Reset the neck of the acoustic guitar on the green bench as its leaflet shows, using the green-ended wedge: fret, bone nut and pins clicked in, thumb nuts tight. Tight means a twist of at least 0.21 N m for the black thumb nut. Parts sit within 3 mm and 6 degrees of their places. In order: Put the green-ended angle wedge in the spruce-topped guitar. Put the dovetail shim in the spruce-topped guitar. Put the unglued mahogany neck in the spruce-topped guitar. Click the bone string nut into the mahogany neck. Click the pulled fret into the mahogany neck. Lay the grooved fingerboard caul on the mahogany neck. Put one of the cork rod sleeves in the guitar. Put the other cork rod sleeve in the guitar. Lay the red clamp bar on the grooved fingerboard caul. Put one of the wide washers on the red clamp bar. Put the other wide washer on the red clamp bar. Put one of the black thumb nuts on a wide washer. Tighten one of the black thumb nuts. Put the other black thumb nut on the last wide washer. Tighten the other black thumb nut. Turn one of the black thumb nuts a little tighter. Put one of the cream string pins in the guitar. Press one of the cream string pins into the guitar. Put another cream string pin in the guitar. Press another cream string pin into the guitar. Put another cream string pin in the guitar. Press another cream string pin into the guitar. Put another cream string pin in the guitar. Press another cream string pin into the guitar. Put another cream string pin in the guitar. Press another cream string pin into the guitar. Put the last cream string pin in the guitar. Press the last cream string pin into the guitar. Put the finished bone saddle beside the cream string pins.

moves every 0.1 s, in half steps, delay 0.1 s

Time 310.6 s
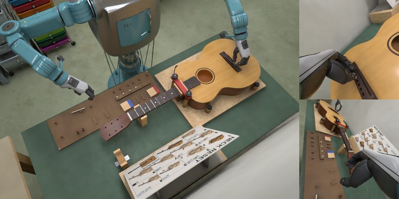C564 R423721365500600499595500468040t515519625i524574626m506574625e349681419 L617737425500600500448500585010t514466624i524441625m507441625e595688518

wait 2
L500496500
L496482500
L470470494498504500500t501500501
L439472490500508500500t500501500i500499500m500499500
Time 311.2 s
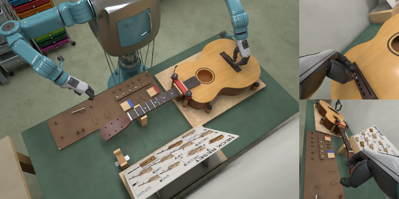C564 R424721365500600500595500468040t515519625i524574626m506574625e349681419 L616735424499600500448499585009t515465624i524441625m507441625e595688518

L415480486500510500500
L403488481500510500500t500502500
L395490480500510500500i500499500m500499500e502500478
L393490480500512500500i500499500m500499500
